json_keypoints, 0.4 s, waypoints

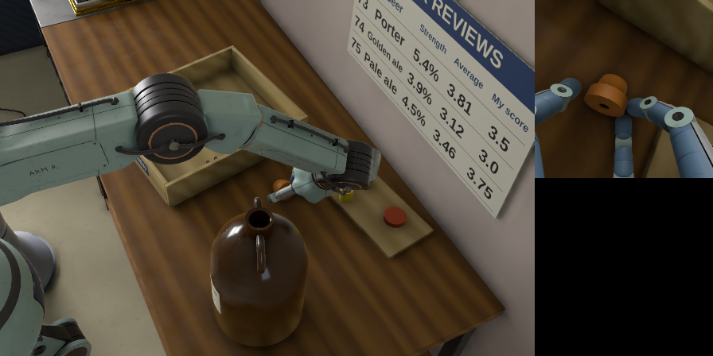R 609 -79 27, 0 58 -81, 100 -1 -1, 37, tips 0 -56 146, 10 6 146, -10 6 147. Base. Camera 74 -729 1042, 38 53 -76, 83 -56 2
{"arm": {"points": [609.2, -148.4, 124.3, 580.6, -78.4, 26.7, 637.9, -78.9, 26.4], "thumb": [0.0, -56.1, 146.5], "index": [10.2, 6.2, 146.4], "middle": [-10.5, 5.6, 146.5]}, "base": [0.0, 0.0, 0.000]}

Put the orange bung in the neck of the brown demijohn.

{"arm": {"points": [609.4, -148.3, 124.9, 585.6, -78.5, 27.2, 633.3, -78.9, 27.0], "thumb": [0.0, -47.1, 146.5], "index": [8.2, 4.1, 146.4], "middle": [-7.5, 4.6, 146.5]}}
